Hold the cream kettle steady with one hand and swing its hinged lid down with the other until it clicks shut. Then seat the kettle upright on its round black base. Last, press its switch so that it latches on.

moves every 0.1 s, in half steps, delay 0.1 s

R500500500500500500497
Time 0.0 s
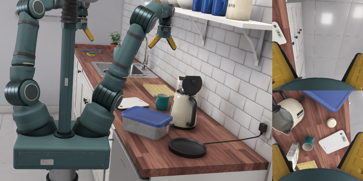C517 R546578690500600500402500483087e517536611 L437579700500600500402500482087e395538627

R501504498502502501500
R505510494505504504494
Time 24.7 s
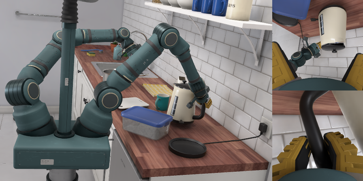C517 R612643686541566563425486564023e543551621 L523605701562576479535497593087e421578668

hold
R494496500508502509500
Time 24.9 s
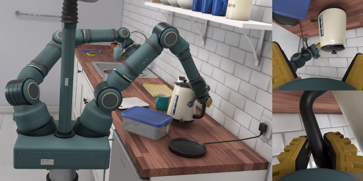C517 R612643686541566563425486565023e542551621 L523605701562576479535497593087e421578668

hold
R493496499509500511500
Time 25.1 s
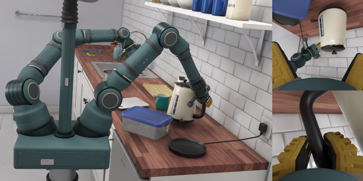C517 R612643686541566563426485565023e542551621 L523605701562576479535497593087e421578668

hold
hold
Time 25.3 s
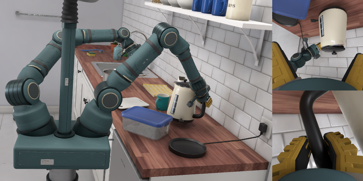C517 R612643686540566564425484564023e543551621 L523605701562576479535497593087e421578668

hold
R494496498507500511500
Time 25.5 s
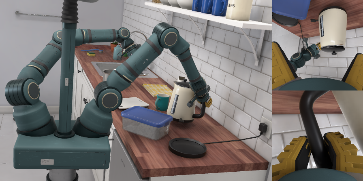C517 R612643686541566564425484565023e543551621 L523605701562576479535497593087e421578668

R497496495
R503496490506498508500
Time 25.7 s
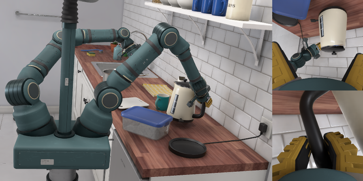C517 R612643686539566564425482564023e543551621 L523605701562576479535497593087e421578668

R513496479508496506500
R523496470508494506500
